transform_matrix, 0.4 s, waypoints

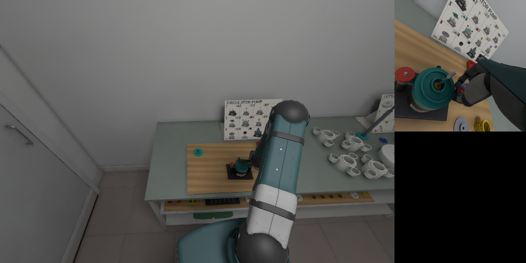R 499 -257 867, 0 0 -100, 85 -53 0, 6, tips 12 32 124, 20 60 125, 7 45 69. Camera 19 159 1739, 67 -12 -73, -18 -98 0
matrix: 0.530 0.848 0.000 0.499 0.848 -0.530 -0.002 -0.257 -0.002 0.001 -1.000 0.867; gripper: 0.006; thumb: 0.012 0.032 0.124; index: 0.020 0.060 0.125; middle: 0.007 0.045 0.069

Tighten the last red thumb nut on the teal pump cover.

matrix: 0.532 0.847 0.001 0.498 0.847 -0.532 -0.001 -0.259 0.000 0.001 -1.000 0.868; gripper: 0.010; thumb: 0.000 0.030 0.125; index: 0.031 0.063 0.126
